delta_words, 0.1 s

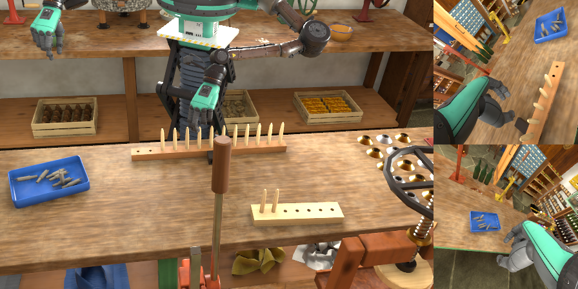R -480 584 1246, 0 100 0, -22 0 -98, 19, tips 15 23 125, 15 70 125, 6 44 74, -10 41 66, -21 39 59. L -15 753 1136, 1 100 2, 42 -2 91, 31, tips 15 -24 124, 24 -70 125, 6 -70 125, -10 -41 66, -21 -39 60. Base. Camera 913, 3 59 81, 100 -6 0

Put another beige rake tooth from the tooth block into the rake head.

R right 0 close 1t500500500i500500500m500499500r500501500l500500500 L right 37 down 1 near 38 ccw 5 tipright 1 close 1t500500500i499499499m499500500l500500500 B500500500
